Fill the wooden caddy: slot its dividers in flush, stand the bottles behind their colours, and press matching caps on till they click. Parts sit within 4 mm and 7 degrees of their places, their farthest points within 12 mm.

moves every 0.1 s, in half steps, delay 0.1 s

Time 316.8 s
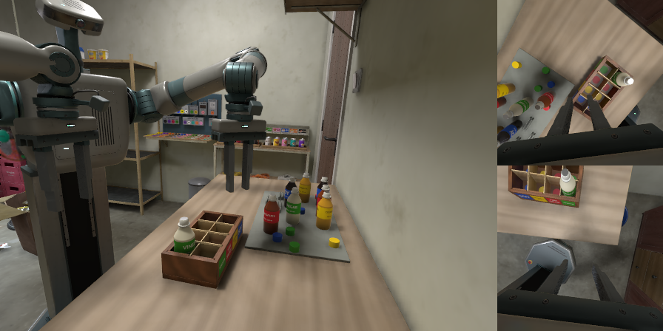C514 R412557371500600500478500402060e361486303 L501556404500600500416500446035e500468489

L608496595
L608498595
L606498596
L605498594
L603500595e504522557
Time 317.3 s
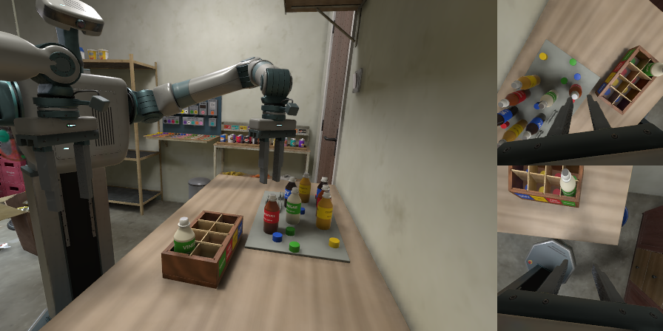C514 R412556371500600500478500402060e361486303 L523556423500600500416500446035e503473506

L597512588e503524547
L586524579
L560534555
L534538532
L512530513
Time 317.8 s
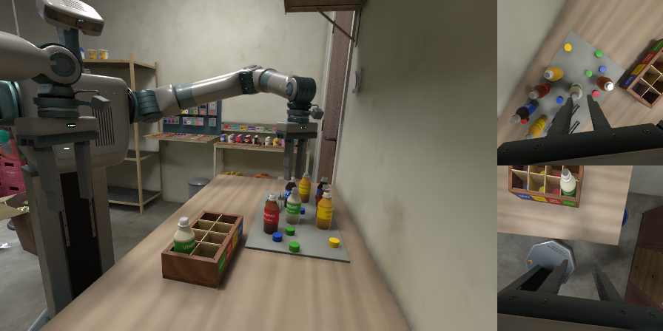C514 R412556371500600500478500402060e361486303 L540559438500600500416500446035e503477514

L501518504
L498508501
L498504501
hold
hold
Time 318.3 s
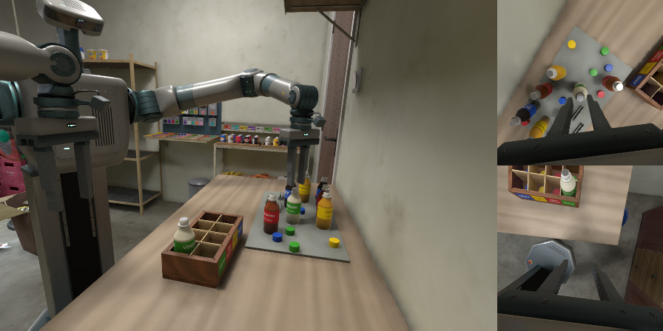C514 R412556371500600500478500402060e361486303 L542563439500600500416500446035e504480514

hold
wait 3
L495496497
hold
hold
hold
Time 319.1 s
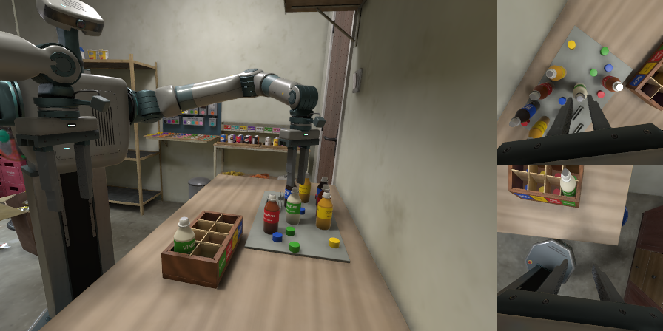C514 R412556371500600500478500402060e361486303 L542563439500600500416500446035e504480514

hold
L498508499
L498518499500502500500
L498526499
L498524501
L498516501
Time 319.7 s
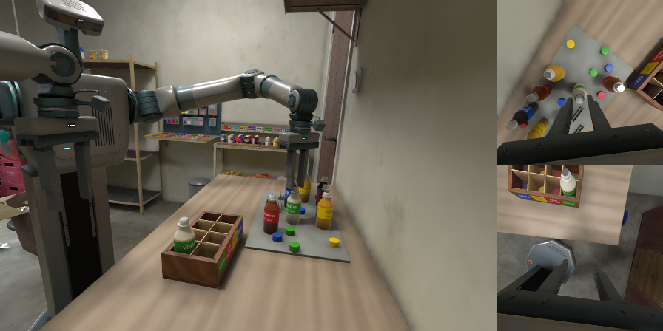C514 R412556371500600500478500402060e361486303 L542567439500600500415500447035e504481514

hold
hold
L496500501500500500465
hold
hold
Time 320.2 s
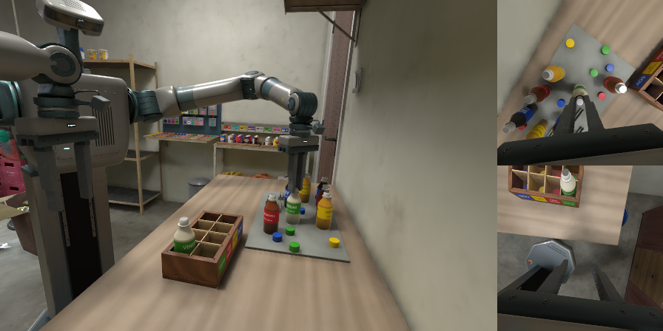C514 R412556371500600500478500402060e361486303 L542568439500600500415500447019e504482514

L498498501
L498496501
L498484501
L498466501
L498432499
L495400497e488456495
L489376491e485444490
